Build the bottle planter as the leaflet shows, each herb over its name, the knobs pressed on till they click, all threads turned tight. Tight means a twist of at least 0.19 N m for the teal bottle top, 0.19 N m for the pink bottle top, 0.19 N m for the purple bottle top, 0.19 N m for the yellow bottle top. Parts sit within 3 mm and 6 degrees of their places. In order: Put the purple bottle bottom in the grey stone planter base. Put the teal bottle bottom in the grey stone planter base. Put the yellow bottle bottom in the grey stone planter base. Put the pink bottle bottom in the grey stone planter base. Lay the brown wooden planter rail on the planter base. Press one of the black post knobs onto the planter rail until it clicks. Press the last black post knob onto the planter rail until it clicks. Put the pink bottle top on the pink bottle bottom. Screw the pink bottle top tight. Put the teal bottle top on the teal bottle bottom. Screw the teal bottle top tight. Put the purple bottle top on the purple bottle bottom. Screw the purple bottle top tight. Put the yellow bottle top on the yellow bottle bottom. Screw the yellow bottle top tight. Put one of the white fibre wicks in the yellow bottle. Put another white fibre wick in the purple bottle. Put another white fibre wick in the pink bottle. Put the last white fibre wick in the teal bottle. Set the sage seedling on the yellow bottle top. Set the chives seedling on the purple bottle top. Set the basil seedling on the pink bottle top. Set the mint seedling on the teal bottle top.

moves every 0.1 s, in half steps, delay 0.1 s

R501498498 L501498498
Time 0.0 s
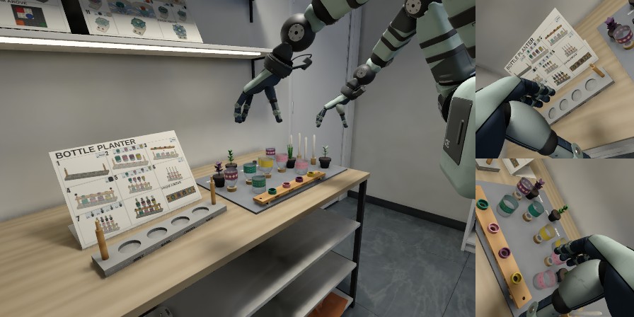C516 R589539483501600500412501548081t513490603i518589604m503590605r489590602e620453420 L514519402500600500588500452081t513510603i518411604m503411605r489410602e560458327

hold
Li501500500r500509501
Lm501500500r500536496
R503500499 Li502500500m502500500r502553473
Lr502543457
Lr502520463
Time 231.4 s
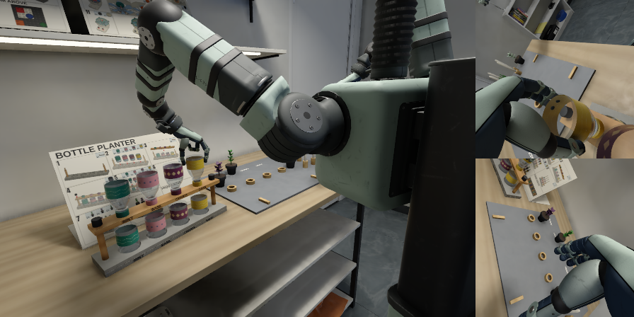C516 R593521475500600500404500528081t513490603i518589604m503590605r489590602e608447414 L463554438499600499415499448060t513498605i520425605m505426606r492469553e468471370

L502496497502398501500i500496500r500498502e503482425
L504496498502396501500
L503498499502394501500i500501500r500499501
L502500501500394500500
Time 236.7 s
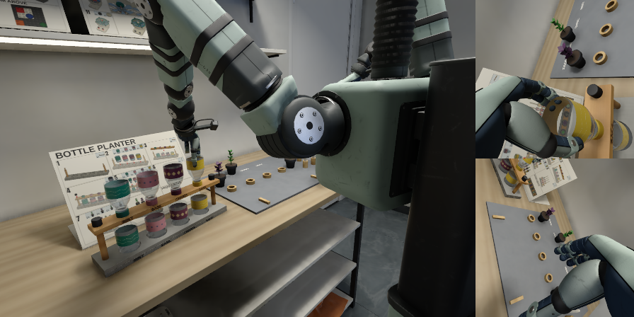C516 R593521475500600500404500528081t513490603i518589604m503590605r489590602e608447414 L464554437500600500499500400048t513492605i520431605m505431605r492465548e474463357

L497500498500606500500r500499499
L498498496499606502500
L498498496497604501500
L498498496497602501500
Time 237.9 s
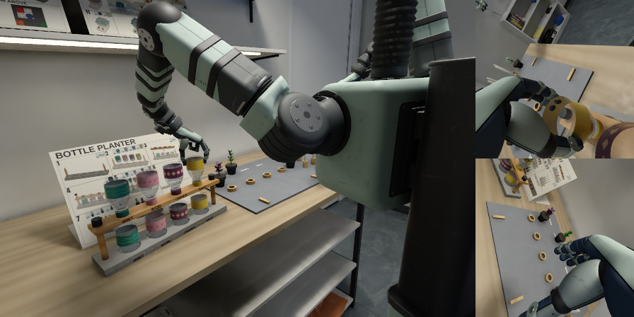C516 R593521475500600500404500528081t513490603i518589604m503590605r489590602e608447414 L464554437500600500407500464050t513492605i520430605m505430605r492464547e468472374

Lt500501500
L501498498500494500500t500501500
L501500498500456500500t500503500i500498500m500498500
L501500498500412500500t500506500i499493500m500494500r500501502
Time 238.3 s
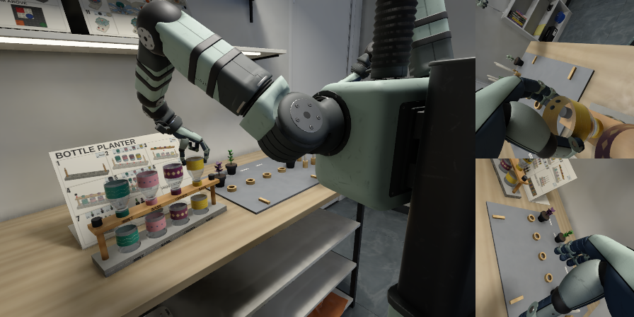C516 R593521475500600500404500528081t513490603i518589604m503590605r489590602e608447414 L464554437499600500409499458053t513493605i520428605m505428605r492464547e468472373

L502498497501394498500i499492500m500493500r500501504e501484421
L502498497503390499500t499504500i500495500r500501504
L501498498502388501500i500499500m500499500r500501505
L502498501500390500500i500501500r500501504
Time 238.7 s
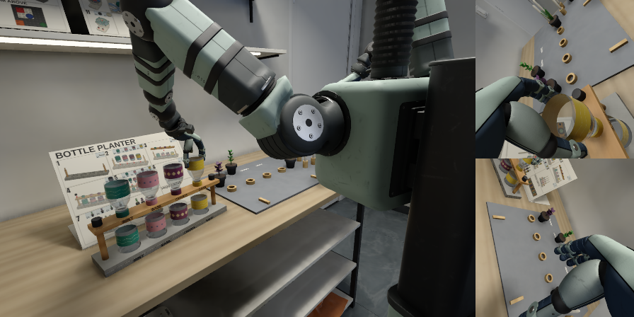C516 R593521474500600500404500528081t513490603i518589604m503590605r489590602e608447414 L463554437500600500466500406066t513499605i520421605m505421605r492466551e469468358

L503498502500390500500r500500503
L502498501499390502500r500500502
L503498499502390501500e550466568
L503498499502394501500e529492575
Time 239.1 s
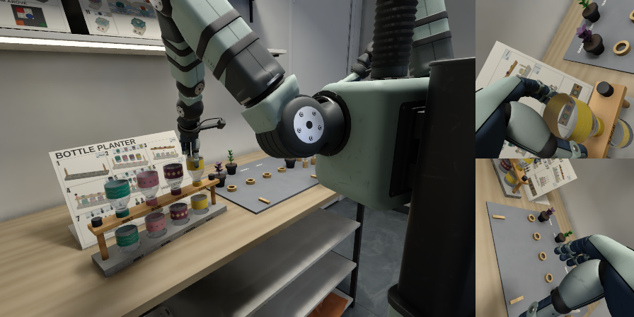C516 R593521475500600500404500528081t513490603i518589604m503590605r489590602e608447414 L463554437500600499545499411066t512500605i520422605m505422605r492466555e479459361

L500498500502392501500e535498594
L500498500502388501500
L504498501500390500500
L504498501500388500500
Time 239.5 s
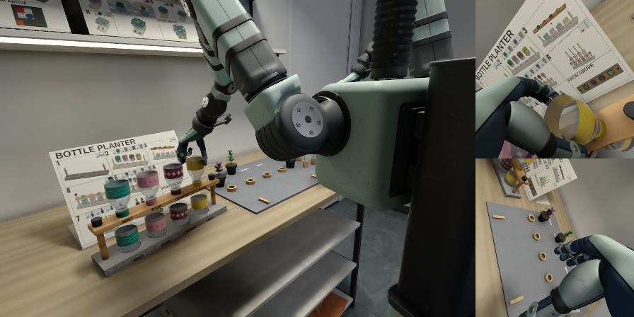C516 R593521475500600500404500528081t513490603i518589604m503590605r489590602e608447414 L463554437499600500596501471066t512500605i520422605m505422605r492466555e488457380

L503498499502388501500
L501500498502390501500
L502500497501390498500e527548577
L501500496501390498500e534552574
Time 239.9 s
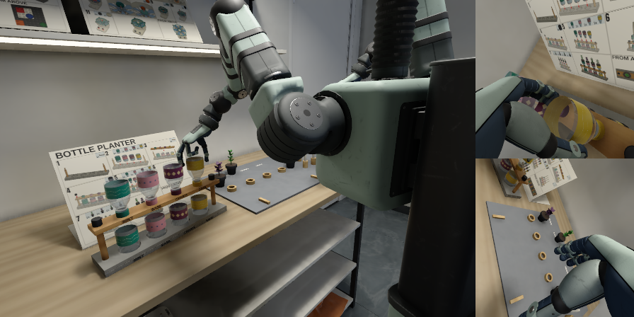C516 R594521475500600500404500528081t513490603i518589604m503590605r489590602e608447414 L463554437499600500586501551066t512500605i520422605m505422605r492466555e499463399

L501500496500390500500e534558571
L501500498500396500500e526562561
L503498499501434498500
L503498499501474498500
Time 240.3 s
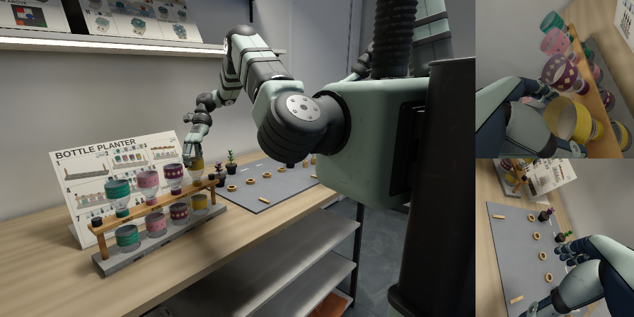C516 R594521475500600500404500528081t513490603i518589604m503590605r489590602e608446414 L463554437499600500525501597065t512500605i520422605m505422605r492466555e505474413

hold
hold
hold
hold
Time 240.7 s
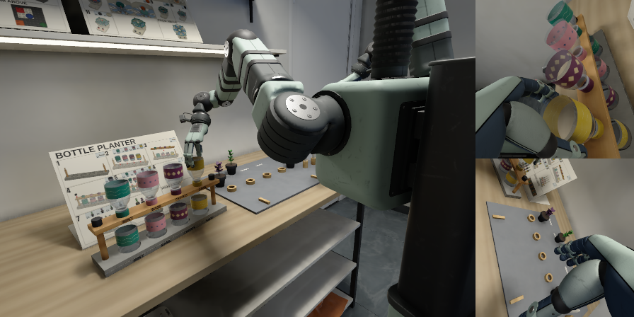C516 R594521475500600500404500528081t513490603i518589604m503590605r489590602e608446414 L464554437499600500520500598065t512500605i520422605m505422605r492466555e505477415

L499500497t500498500i500503500m500503500
L498500496t500496500i500505500m500505500
Lt500496500i500505500
Lt500496500i500505500m500505500
